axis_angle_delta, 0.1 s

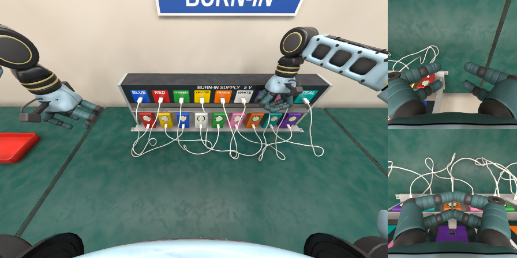R 496 -287 182, -20 -1 -98, 0 100 -1, 0, tips 19 -3 108, 19 6 110, -19 5 109, -19 -5 109. L 400 346 211, 0 0 -100, -1 100 0, 34, tips 19 25 110, 19 -25 109, -19 -25 109, -19 25 110. Base. Head 0 50. Camera 130 0 518, 64 0 -77, 0 -100 0

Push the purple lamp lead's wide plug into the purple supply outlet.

right position: 0.0 0.0 0.0; thumb: 0.0 1.5 -1.4; index: 0.0 -2.2 -2.5; middle: 0.0 -2.1 -2.4; ring: 0.0 2.1 -2.4
left position: 0.0 0.0 0.0; rotation: -0.81 0.59 -0.03 0.1; gripper: 3.4; thumb: 0.0 0.0 0.0; index: 0.0 0.0 0.0; middle: 0.0 0.0 0.0; ring: 0.0 0.0 0.0
base: 0.0 0.0 0.0
head: -0.1 0.0
